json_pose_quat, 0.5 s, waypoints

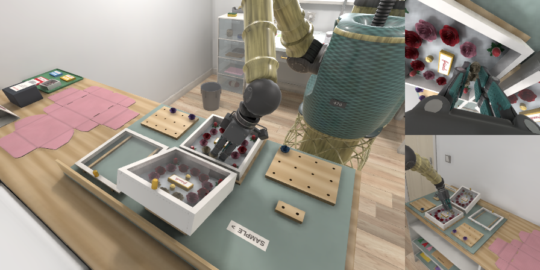R 743 -192 65, 12 -40 -91, 95 30 0, 21. Base. Camera 1130 94 528, -56 -53 -64, -67 74 -4
{"arm": {"position": [0.743, -0.192, 0.065], "rotation": [0.172, 0.579, 0.787, -0.128], "gripper": 0.021}, "base": [0.000, 0.000, 0.000]}

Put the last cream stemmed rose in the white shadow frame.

{"arm": {"position": [0.743, -0.192, 0.058], "gripper": 0.020}}
